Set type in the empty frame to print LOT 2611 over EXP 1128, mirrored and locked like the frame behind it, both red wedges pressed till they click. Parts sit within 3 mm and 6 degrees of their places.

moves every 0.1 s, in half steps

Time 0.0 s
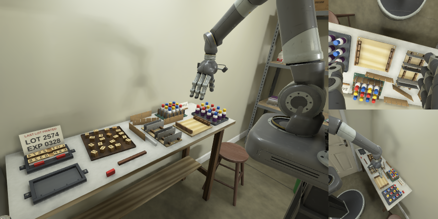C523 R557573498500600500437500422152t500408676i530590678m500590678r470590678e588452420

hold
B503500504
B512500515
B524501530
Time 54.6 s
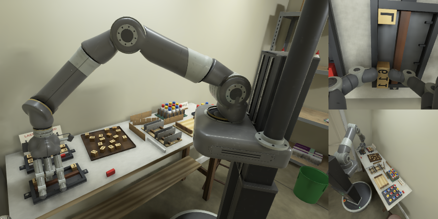C523 R388634390495599489565495424018t500478658i530616665m500519660r470619662e468503406

Rt500499500i500501500m500501500r500500501
Rt500497500m500502500
Rt500496500m500503500
Rt500497500i500505496m500503500r500502498
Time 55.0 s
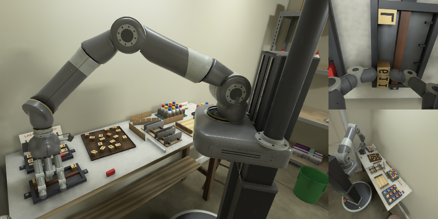C523 R388634390495599489565495424023t500475658i530617664m500521661r470619662e468503406

Rt500499500i500506495r500504497
Ri500506495r500505496
Ri500504496
R500498500
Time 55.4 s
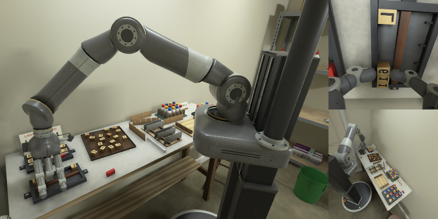C523 R388634390495599489565495424025t500475658i530623658m500523661r470624658e468503406

R501494502i500502498r500501499
R504488505
R510484511
R524476531501502497500e515468508
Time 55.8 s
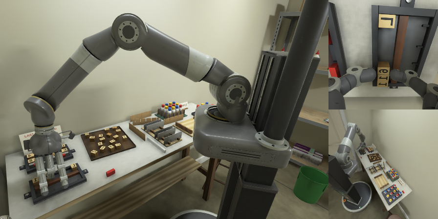C523 R390632391495599489565495424025t500475658i530625657m500523661r470623658e469501406

R540472556501504497500e522454518
R556472575501506497500e529446533
R567476588503508496500
R568482591503508496500
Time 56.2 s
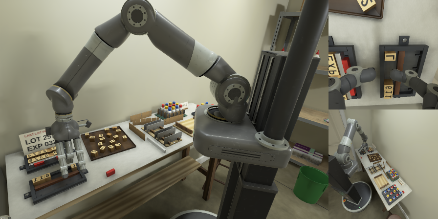C523 R403626408496599491561495421025t500475658i530625657m500523661r470623658e475490412

R569488593502508495500
R569496593502508495500
R570500595503508496500
R569500593503508496500
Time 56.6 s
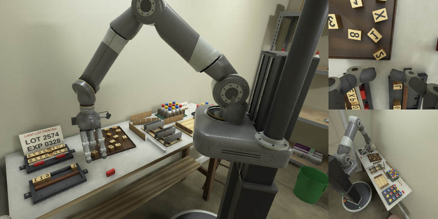C523 R418625429498600492555495417025t500475658i530625657m500523661r470623658e482481423

R571498592502508495500e527478538
R571500592502508495500e524482537
R568502591503508496500e523486540
R565508589503508496500e521492543
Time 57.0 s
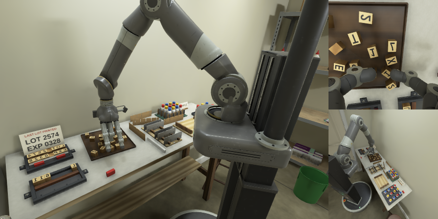C523 R434625449500600494550495414025t500475658i530625657m500523661r470623658e488477432

R561512582502508495500e521498554
R555516573502506495500
R547518566501506497500e517506549
R537516549e516506543
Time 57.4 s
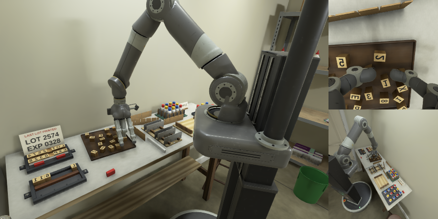C523 R446629465502600494546494411025t500475658i530625657m500523661r470623658e493477444

R524510531502502499500e510504526
R511504513
hold
R500500500
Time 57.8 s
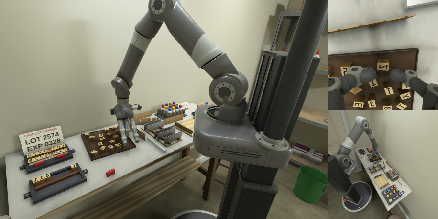C523 R448630467502600495545494411025t500475658i530625657m500523661r470623658e495478448

hold
R500502500
R500506500500502500500
R500512500
R500518500500502500500
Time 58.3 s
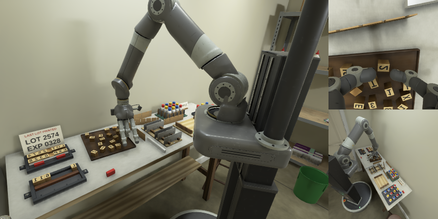C523 R448631467502600495545494411025t500475658i530625657m500523661r470623658e494479448

R501520497
R499516498500502500500
R500510500
hold
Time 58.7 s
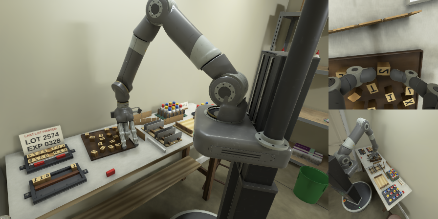C523 R448635467502600495543494410025t500475658i530625657m500523661r470623658e492481449

hold
hold
hold
Rt500504500m500495499
Rt500505500
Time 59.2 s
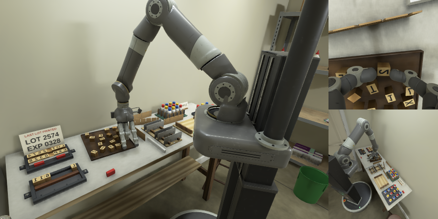C523 R448635467502600495543494410021t500476658i530625657m500520660r470623658e492481449

Rt500505500
Rt500500499i500499501r500501499
Ri500496504r500499501
Rt500500499i500494505m500498499r500498501
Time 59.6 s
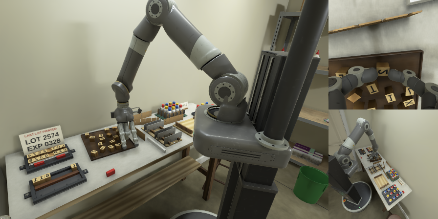C523 R448635467502600495543494410018t500477657i530623659m500519660r470622659e492481449

Rr500498501
R500492500r500499501
R499482498t500501500i500498502r500496503
R492470488500498500500
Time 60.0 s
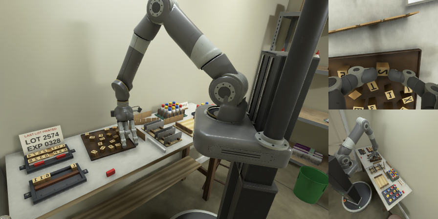C523 R448632467502600495544494410018t500477658i530618662m500519660r470618662e493480448

R483462475r500497502
R463462451500496500500i500499500r500499501
R447470426500492500500i500501499
R435478411500492500500i500500499
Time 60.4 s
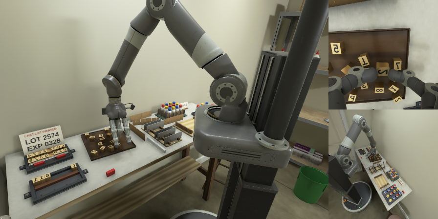C523 R438625454502600495548494412018t500477658i530617663m500519660r470617664e493476441

R432484404500492500500i500499500
R431490402500490500500i500499501e466514443
R429496403500490500500
R429498403500490500500
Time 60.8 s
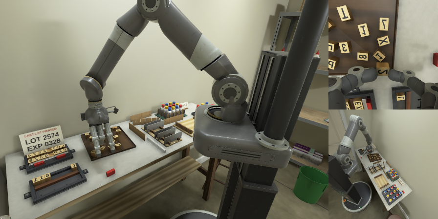C523 R423623433503600495553494416018t500478658i530617663m500519660r470616664e486478429

R431500402500490500500
R429500403498490501500
R430502405498492501500
R434506409501492502500
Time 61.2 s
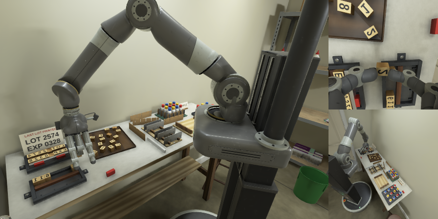C523 R407623412504600495559494420018t500478658i530617664m500519660r470616664e478486419

R439510414501492502500e468544447
R444516420498492501500
R449520431498492501500
R463516451
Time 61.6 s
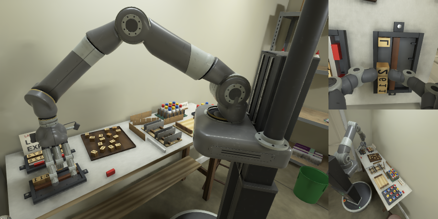C523 R395627396504600495564493423018t500478658i530616664m500519660r470616664e471497409

R478508468501498502500
R490504485
R496500495499498503500
hold
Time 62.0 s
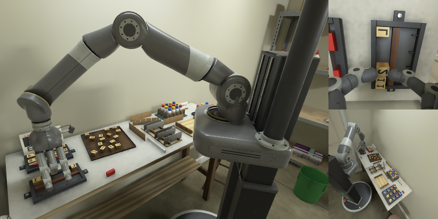C523 R393628393503600495565494424018t500478658i530616664m500519660r470616664e469500407

hold
hold
hold
R503512501494500505500
R505526502490500511500
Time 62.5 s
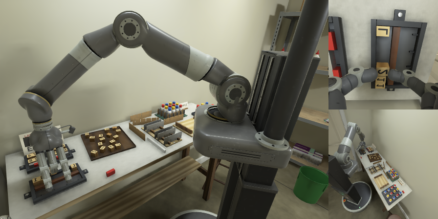C523 R393629392502600493565494424018t500478658i530616664m500519660r470616664e470500408

R504528505492500511500
R502524504493500508500
R498516501
R496508500
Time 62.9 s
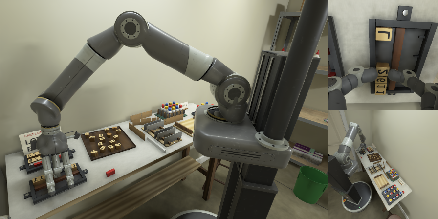C523 R393634393496599488565494424018t500478658i530616664m500519660r470616664e469500412

R493502499
R495502498
R496502500
hold
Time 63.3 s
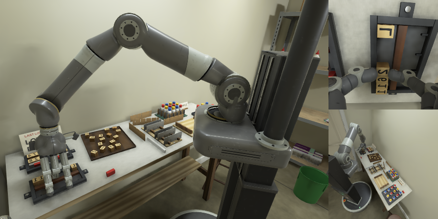C523 R392634393496599488565494424018t500478658i530616664m500519660r470616664e469501412

Rm500498499
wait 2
Rm500499500
Rt500499500m500501500
Rt500498500m500503500
